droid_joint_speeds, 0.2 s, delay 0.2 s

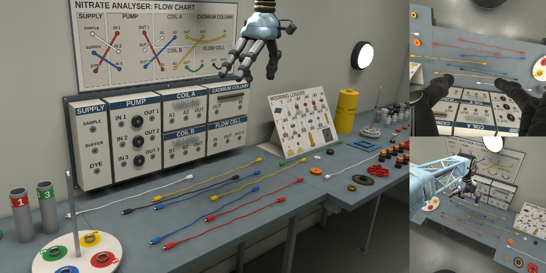R joints 19 22 13 88 -5 71 -95, 725 -104 460, 0 0 -100, 0 100 0, 77, tips 0 -59 176, 30 125 157, 0 42 173, -30 125 157. Torso joints 522. Base. Camera 110 701 652, 67 -65 -37, -68 -73 3

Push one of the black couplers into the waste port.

[0.00, 0.00, 0.00, 0.00, 0.00, 0.00, 0.00, 0.69, 0.000, 0.033, -0.041, 0.000, 0.000, 0.000, 0.000, -0.036, 0.000, 0.000, 0.000, 0.000, 0.000, 0.000, 0.000, 0.00]
